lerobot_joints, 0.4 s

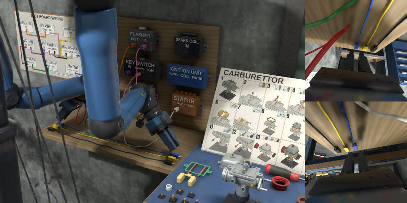R joints -13 1 91 -40 -100 98, 437 -280 45, 0 -64 -77, 100 0 0, 17. L joints -19 3 89 -39 -104 103, 436 239 45, 0 64 -77, -100 0 0, 17. Torso joints 737. Base. Camera -676 -776 677, 83 44 -36, 47 -88 2
{"right_j1.pos": -12.6, "right_j2.pos": 1.4, "right_j3.pos": 91.2, "right_j4.pos": -39.6, "right_j5.pos": -99.8, "right_j6.pos": 97.9, "right_grip.pos": 18, "left_j1.pos": -18.6, "left_j2.pos": 3.2, "left_j3.pos": 89.1, "left_j4.pos": -38.7, "left_j5.pos": -103.7, "left_j6.pos": 103.0, "left_grip.pos": 18, "t1.pos": 737.0, "forward.pos": 0.0, "left.pos": 0.0, "turn_left.pos": 0.0}

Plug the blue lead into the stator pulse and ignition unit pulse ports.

{"right_j1.pos": -12.7, "right_j2.pos": 1.8, "right_j3.pos": 87.7, "right_j4.pos": -39.2, "right_j5.pos": -98.0, "right_j6.pos": 100.5, "right_grip.pos": 18, "left_j1.pos": -18.6, "left_j2.pos": 3.4, "left_j3.pos": 85.7, "left_j4.pos": -38.4, "left_j5.pos": -100.9, "left_j6.pos": 104.6, "left_grip.pos": 18, "t1.pos": 736.9, "forward.pos": 0.0, "left.pos": -0.1, "turn_left.pos": 0.0}
